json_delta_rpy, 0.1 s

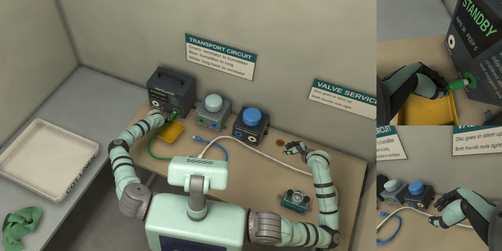R 460 -321 251, 15 74 -66, 93 -34 -17, 23, tips 13 22 104, 20 57 106, 5 57 105. L 679 282 56, 52 -58 -62, -20 -79 58, 6, tips 12 -26 106, 21 -44 106, 5 -45 106. Base. Camera -456 -94 1569, 59 14 -80, 19 -98 -3

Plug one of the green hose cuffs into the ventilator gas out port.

{"left": {"position": {"x": 2.6, "y": -1.4, "z": -0.5}, "grip": 0.00}}
